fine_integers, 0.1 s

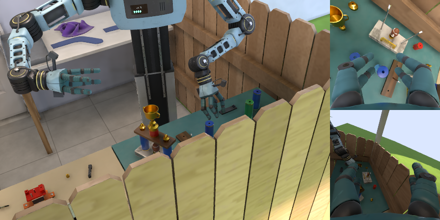R 541 -226 497, 16 98 -7, 93 -12 35, 112, tips 19 -66 131, 19 66 131, -19 66 131, -19 -66 131. L 383 216 159, 52 21 -82, 70 -66 28, 46, tips 19 31 131, 19 -31 131, -19 -31 131, -19 31 131. Base. Camera 1414 -74 1035, -78 6 -62, 14 99 -8
54120,-22588,49736,-12047,-14700,-15319,11170,1857,-6584,13116,1857,6569,13122,-1857,6569,13122,-1857,-6568,13122,38311,21621,15873,26706,12879,9175,4607,1884,3118,13077,1857,-3110,13092,-1857,-3074,13105,-1857,3103,13103,0,0,0

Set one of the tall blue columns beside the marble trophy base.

54177,-22651,49701,-12051,-14686,-15318,11170,1857,-6583,13116,1857,6567,13122,-1857,6567,13122,-1857,-6567,13122,36150,18156,13043,29388,10993,11781,4618,1882,3120,13080,1857,-3134,13090,-1857,-2994,13031,-1857,3124,13107,-12,13,2
